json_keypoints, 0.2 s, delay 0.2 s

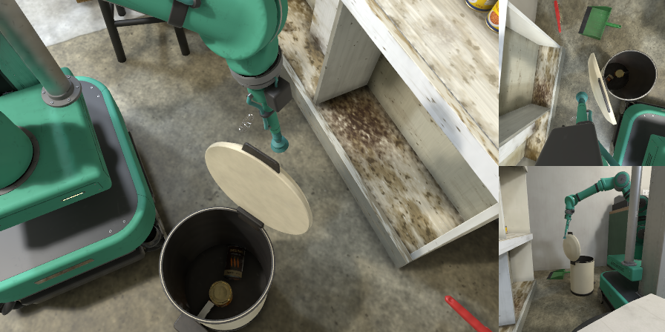R 333 524 563, 10 19 -98, 35 -93 -14, 40. Camera 613 336 1173, -39 18 -90, 41 91 0
{"arm": {"points": [321.5, 502.1, 680.1, 322.5, 552.2, 567.0, 343.5, 496.6, 558.5]}}

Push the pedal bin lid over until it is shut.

{"arm": {"points": [339.6, 469.5, 685.0, 340.6, 519.7, 571.9, 361.6, 464.1, 563.4]}}
